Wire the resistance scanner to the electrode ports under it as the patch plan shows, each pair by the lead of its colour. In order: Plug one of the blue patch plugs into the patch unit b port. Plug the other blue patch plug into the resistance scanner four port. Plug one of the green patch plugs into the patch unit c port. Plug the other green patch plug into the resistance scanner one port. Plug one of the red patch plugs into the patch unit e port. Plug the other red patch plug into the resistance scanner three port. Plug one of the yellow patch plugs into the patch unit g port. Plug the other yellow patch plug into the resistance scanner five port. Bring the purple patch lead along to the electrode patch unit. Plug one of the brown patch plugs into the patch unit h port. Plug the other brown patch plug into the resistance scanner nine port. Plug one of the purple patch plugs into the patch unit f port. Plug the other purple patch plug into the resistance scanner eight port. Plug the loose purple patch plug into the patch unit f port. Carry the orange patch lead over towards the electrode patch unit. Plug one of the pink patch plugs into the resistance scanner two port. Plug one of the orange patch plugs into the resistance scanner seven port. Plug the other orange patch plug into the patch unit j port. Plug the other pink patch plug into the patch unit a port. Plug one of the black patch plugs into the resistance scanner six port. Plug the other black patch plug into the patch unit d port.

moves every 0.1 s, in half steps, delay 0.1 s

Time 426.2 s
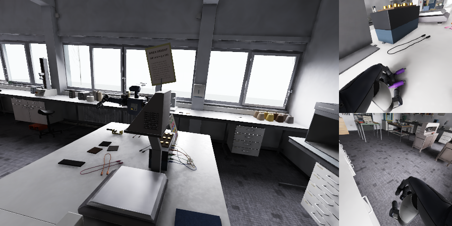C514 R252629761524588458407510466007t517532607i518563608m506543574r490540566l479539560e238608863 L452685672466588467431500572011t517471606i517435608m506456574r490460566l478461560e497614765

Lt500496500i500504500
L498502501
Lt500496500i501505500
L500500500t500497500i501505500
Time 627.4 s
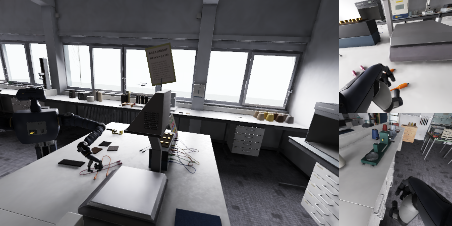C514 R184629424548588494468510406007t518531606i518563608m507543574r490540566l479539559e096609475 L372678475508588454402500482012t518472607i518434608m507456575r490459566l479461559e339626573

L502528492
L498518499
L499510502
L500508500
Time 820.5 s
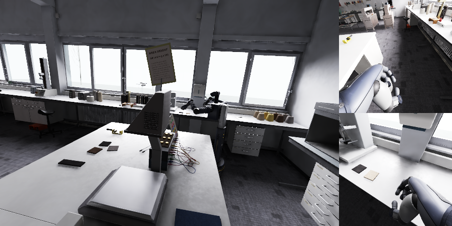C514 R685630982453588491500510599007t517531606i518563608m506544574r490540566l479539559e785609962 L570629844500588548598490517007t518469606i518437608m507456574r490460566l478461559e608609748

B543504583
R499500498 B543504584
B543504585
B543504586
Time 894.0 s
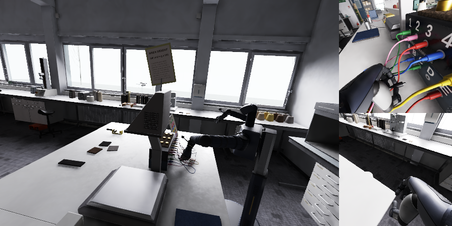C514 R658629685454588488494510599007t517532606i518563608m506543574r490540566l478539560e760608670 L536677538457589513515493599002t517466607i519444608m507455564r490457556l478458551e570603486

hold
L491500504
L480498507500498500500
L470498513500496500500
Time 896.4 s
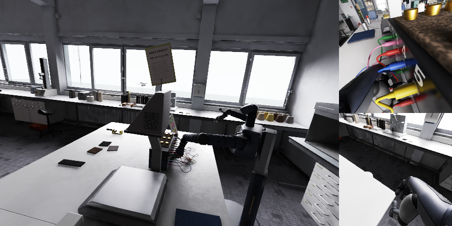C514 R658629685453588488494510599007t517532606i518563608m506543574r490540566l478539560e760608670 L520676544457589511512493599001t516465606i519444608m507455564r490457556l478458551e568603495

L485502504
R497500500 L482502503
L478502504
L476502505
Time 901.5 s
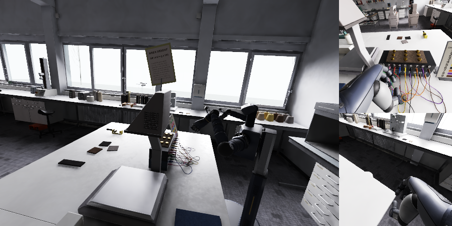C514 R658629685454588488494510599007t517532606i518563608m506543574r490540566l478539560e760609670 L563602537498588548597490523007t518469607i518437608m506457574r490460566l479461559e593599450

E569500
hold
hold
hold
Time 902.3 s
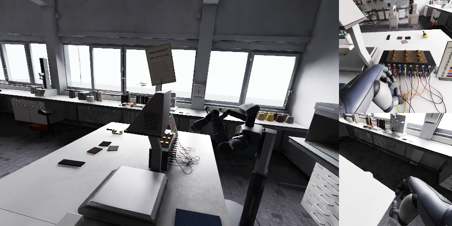C514 R658629685454588488494510599007t517532606i518563608m506543574r490540566l478539560e760609670 L563602537498588548597490523007t518469607i518437608m506457574r490460566l479461559e593599450

hold
hold
hold
hold
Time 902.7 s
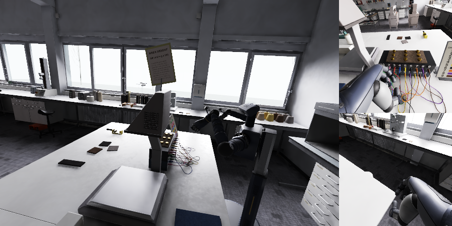C514 R658629685454588488494510599007t517532606i518563608m506543574r490540566l478539560e760609670 L563602537498588548597490523007t518469607i518437608m506457574r490460566l479461559e593599450

hold
hold
hold
hold
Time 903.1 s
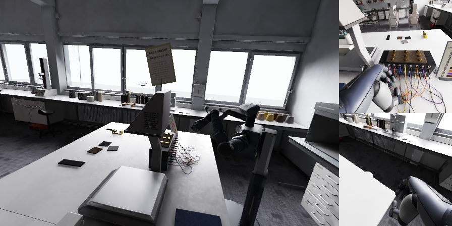C514 R658629685454588488494510599007t517532606i518563608m506543574r490540566l478539560e760609670 L563602537498588548597490523007t518469607i518437608m506457574r490460566l479461559e593599450

done
